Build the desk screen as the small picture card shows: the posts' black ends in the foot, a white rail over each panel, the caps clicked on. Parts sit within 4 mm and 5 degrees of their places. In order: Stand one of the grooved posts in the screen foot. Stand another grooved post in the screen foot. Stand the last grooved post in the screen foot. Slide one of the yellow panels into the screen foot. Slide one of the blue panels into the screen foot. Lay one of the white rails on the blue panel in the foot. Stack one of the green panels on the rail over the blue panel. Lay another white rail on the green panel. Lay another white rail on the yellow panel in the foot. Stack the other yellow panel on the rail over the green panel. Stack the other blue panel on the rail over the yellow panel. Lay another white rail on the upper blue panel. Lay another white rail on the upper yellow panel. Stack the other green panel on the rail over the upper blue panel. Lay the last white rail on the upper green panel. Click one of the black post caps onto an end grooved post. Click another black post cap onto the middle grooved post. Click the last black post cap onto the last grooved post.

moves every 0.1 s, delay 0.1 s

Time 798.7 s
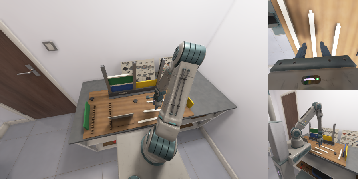C549 R554688355501600500488500599044e558545332 E489549

hold
hold
R500504500
R500510500
R500520501
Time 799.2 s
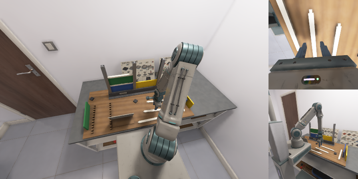C549 R554689355501600500488500599044e558547334 E489549

R501527501
R500529500
R500527500
R500522500500500500500
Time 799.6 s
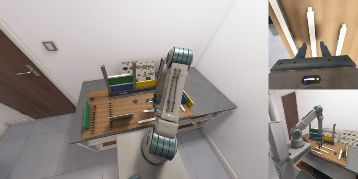C549 R554700356501600500488500599044e554556343 E489549

R500517500
R501511500
R500507500
hold
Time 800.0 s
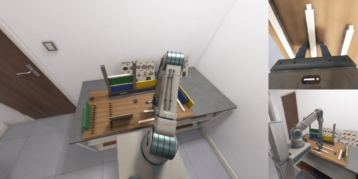C549 R554706356501600500488500599044e552561347 E489549

R500501500
hold
R500500500500500500460
R500500500500500500460
R500500500500500500460
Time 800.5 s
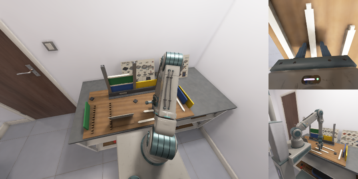C549 R554707356501600500488500599029e552561347 E489549

R500500500500500500481
hold
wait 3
R500495500
R500490500
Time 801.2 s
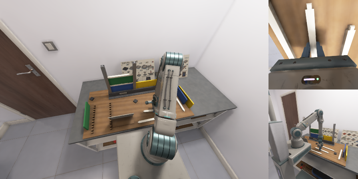C549 R554706356501600500488500599019e552561347 E489549

R500481499
R500472499
R500461500
R500453500
